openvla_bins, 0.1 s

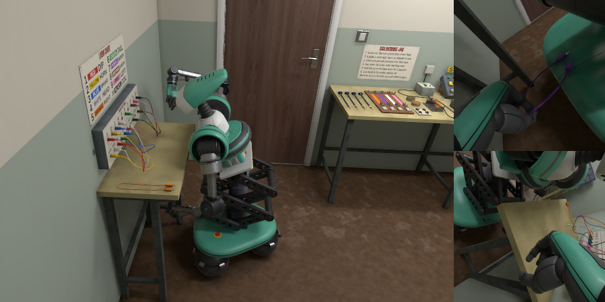R -346 -273 2122, -35 83 44, 42 56 -71, 10, tips 15 29 124, 15 65 125, 7 44 74, -10 40 66, -21 39 60. L -287 433 2094, 8 86 50, 4 49 -87, 0, tips 14 -44 124, 20 -51 126, 7 -44 64, -10 -42 57, -22 -41 52. Base. Camera 1768, 4 -85 -52

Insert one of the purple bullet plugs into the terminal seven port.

128 128 128 128 128 128 27 128 128 128 128 128 128 128 128 128 128 128 128 128 128 128 133 123 116 125 129 134 0 128 128 128 128 128 128 128 128 128 128 128 128 128 128 128 128 128 128
